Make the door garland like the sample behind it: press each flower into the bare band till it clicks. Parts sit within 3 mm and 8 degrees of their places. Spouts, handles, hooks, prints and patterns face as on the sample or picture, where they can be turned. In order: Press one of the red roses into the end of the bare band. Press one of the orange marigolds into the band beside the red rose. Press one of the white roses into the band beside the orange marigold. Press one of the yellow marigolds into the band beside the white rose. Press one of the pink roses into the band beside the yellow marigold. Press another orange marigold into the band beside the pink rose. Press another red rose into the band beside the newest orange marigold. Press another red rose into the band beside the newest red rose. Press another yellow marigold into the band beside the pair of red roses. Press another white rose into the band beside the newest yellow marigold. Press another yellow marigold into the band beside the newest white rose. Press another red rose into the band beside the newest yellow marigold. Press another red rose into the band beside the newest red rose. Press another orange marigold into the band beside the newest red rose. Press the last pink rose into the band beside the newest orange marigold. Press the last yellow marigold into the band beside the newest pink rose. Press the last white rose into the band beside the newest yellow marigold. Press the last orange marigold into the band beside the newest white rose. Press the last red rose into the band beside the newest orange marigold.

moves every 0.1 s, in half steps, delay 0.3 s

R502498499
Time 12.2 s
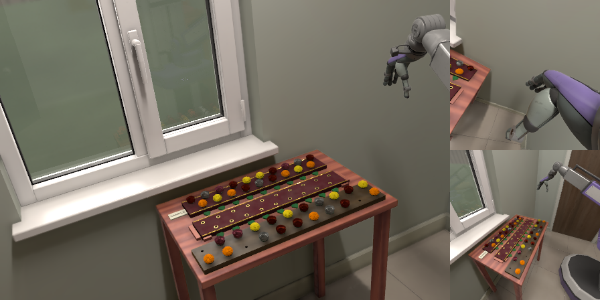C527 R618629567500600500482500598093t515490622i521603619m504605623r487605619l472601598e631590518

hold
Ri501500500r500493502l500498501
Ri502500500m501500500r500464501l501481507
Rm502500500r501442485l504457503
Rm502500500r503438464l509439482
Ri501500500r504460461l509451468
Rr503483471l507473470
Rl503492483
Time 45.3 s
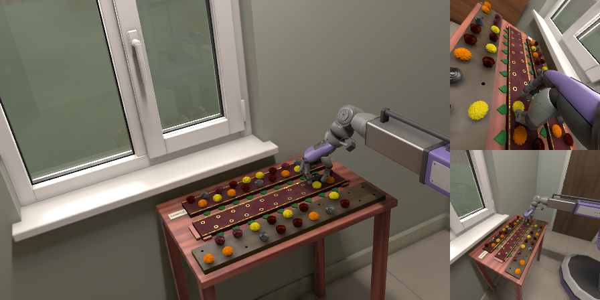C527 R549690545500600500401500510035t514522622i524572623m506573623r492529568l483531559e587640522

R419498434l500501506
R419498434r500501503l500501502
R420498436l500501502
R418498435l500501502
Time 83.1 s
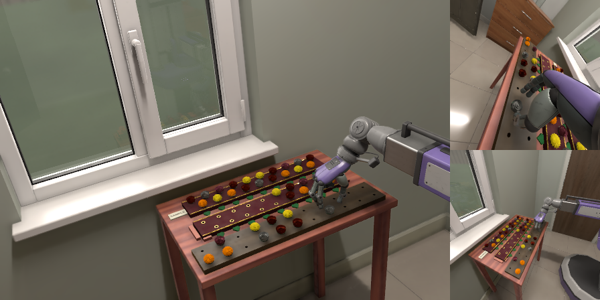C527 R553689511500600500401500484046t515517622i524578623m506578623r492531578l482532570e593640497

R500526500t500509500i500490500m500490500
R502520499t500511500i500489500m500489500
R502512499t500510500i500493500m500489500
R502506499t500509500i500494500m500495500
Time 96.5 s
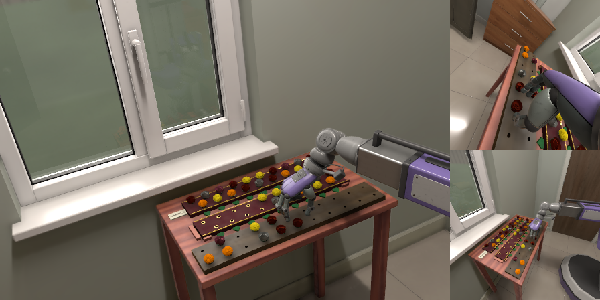C527 R528689499500600500401500484046t515517622i524578623m507578622r491531578l482532570e571640488

R502524499t500505500i500495500m500496500
R502528499t500508500i500492500m500492500
R502522499t500511500i500489500m500490500
R502512499t500510500i500490500m500489500
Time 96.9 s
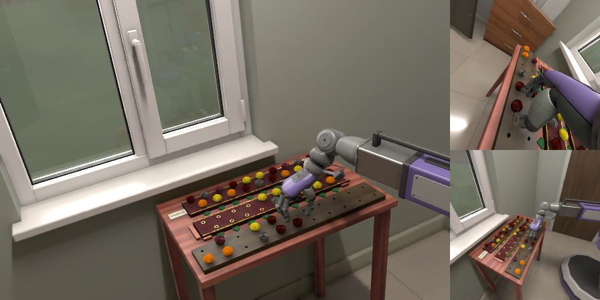C527 R528691499500600500401500484045t515517622i524578623m507577622r491531578l482532570e571642489

R502504499t500510500i500490500m500491500
Rt500503499i499500500m500498500r500500499
Rt501509496i499499499m499497498r500499496l501500498
Rt501516493i499495498m499493496l502499496
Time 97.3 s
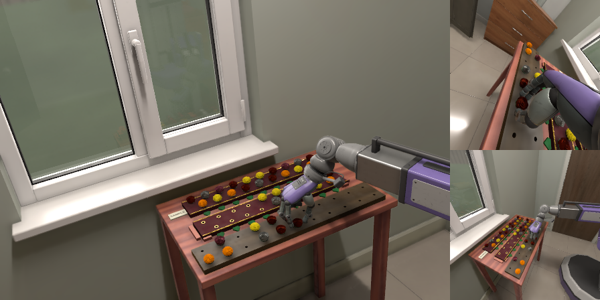C527 R528695499500600500401500484023t516528622i524566623m507566623r491531578l482532570e571645489

R500498500i499493498r500499496
R500486500t501515495i499491498m500490497r500499496l502499496
R500474500r500499496l501499496
R497460503r500499496l501499496
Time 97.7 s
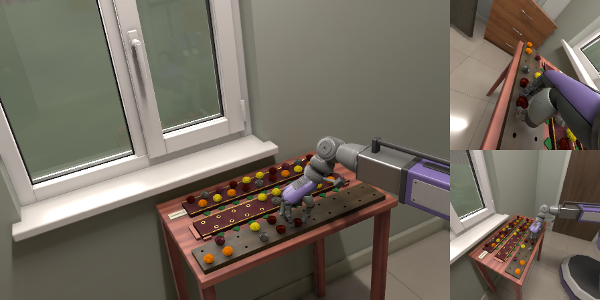C527 R528695499500600500401500484020t516531621i524566623m506566622r492530575l483531567e571645489

R492456512r500499496l501499496
R478462527r500499496l501500497
R466476541r500499496l501500497
R453488552r500499496
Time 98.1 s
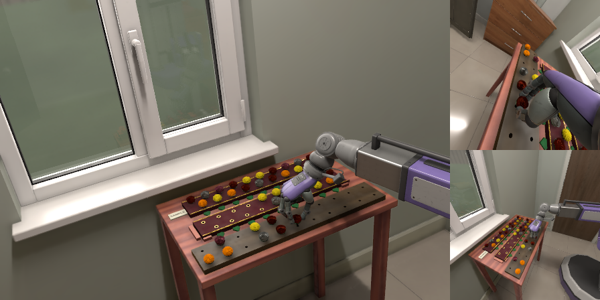C527 R527690500500600500401500484020t516530621i524565623m506565623r492529572l483530562e570640490

R446494561
R441496565r500500496l500501499
R441498565
R449502558501500502500
